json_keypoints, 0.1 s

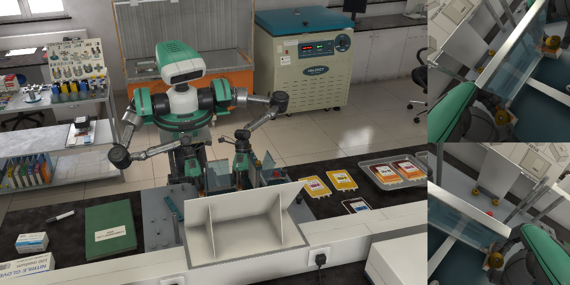R 416 9 81, 1 12 -99, 100 -5 0, 26, tips 15 26 124, 24 66 126, 6 67 126, -9 40 58, -22 40 53. L 417 194 82, -8 4 -100, -92 38 9, 23, tips 23 -27 125, 23 -67 125, 4 -63 124, -9 -40 58, -22 -41 53. Base. Camera 1816 -170 1187, -84 15 -52, 21 98 -4
{"right": {"points": [414.8, -5.5, 200.5, 392.9, 10.5, 81.4, 438.5, 8.4, 81.4], "thumb": [15.3, 25.8, 124.4], "index": [24.0, 66.0, 125.7], "middle": [5.9, 66.9, 125.7], "ring": [-9.4, 40.4, 58.4], "little": [-21.7, 39.8, 53.0]}, "left": {"points": [426.0, 189.8, 201.2, 397.0, 202.5, 83.4, 436.6, 186.0, 79.8], "thumb": [23.1, -26.9, 124.6], "index": [23.1, -67.2, 125.5], "middle": [4.2, -62.8, 124.5], "ring": [-9.4, -40.2, 58.3], "little": [-21.5, -40.5, 52.8]}, "base": [0.0, 0.0, 0.000]}

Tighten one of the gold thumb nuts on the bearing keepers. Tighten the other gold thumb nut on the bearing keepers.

{"right": {"points": [414.9, -5.7, 200.7, 388.7, 10.6, 81.6, 442.8, 8.0, 81.7], "thumb": [15.3, 21.8, 124.4], "index": [24.0, 70.6, 125.6], "middle": [5.8, 71.6, 125.6], "ring": [-9.4, 39.4, 60.9], "little": [-21.2, 39.8, 55.5]}, "left": {"points": [425.5, 189.6, 201.8, 391.1, 204.6, 84.6, 441.0, 183.9, 79.9], "thumb": [18.1, -21.4, 124.6], "index": [23.1, -70.5, 125.4], "middle": [5.3, -71.8, 124.5], "ring": [-9.4, -40.2, 60.3], "little": [-20.5, -39.0, 55.3]}, "base": [-0.1, 0.0, 0.000]}
